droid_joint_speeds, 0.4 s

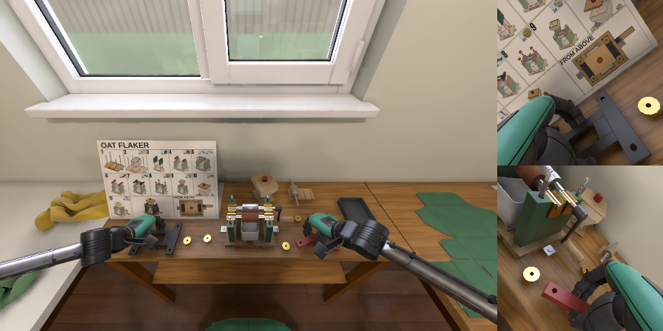R joints -7 61 -24 129 26 -53 35, 365 -210 42, 0 0 -100, 95 31 0, 15, tips 14 32 124, 24 61 126, 7 62 125, -10 43 56, -22 42 51. L joints 43 85 -83 122 13 -38 79, 378 318 21, 3 -1 -100, -100 0 -3, 48, tips 15 -15 124, 24 -78 125, 6 -79 125, -10 -43 56, -22 -42 51. Torso joints 320. Head 0 38. Camera 110 0 585, 75 0 -66, 0 -100 0

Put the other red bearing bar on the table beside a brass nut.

[-0.02, -0.14, -0.08, -0.16, -0.17, 0.06, 0.04, 0.99, 0.000, 0.000, 0.000, 0.000, 0.000, 0.000, 0.000, 0.000, 0.000, 0.000, 0.000, 0.000, 0.000, 0.000, 0.000, 0.00, 0.00, 0.00, 0.00, 0.01, 0.00, -0.01, 0.65, 0.000, 0.000, 0.000, 0.000, 0.000, 0.000, 0.000, 0.000, 0.000, 0.000, 0.000, 0.000, 0.000, 0.000, 0.000, 0.000, 0.00, 0.00]
